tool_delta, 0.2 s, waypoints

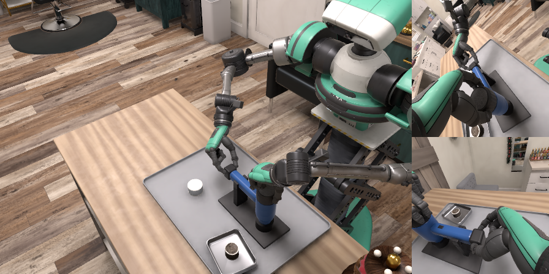R 25 825 778, 41 72 -56, -81 1 -58, 19, tips 15 23 124, 15 68 125, 7 45 63, -10 43 56, -22 42 51. L 128 782 637, -1 100 -1, 52 0 -86, 52, tips 16 -14 124, 24 -80 125, 6 -81 126, -11 -43 56, -22 -41 51. Base. Camera 957, -4 66 75, 100 6 0

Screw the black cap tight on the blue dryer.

R499500499500500500485t501520495i502483495m500500500r500500500l500500500 L501500499501501558485t500486498i499508499m500509498r500500500l501501501 B500500500
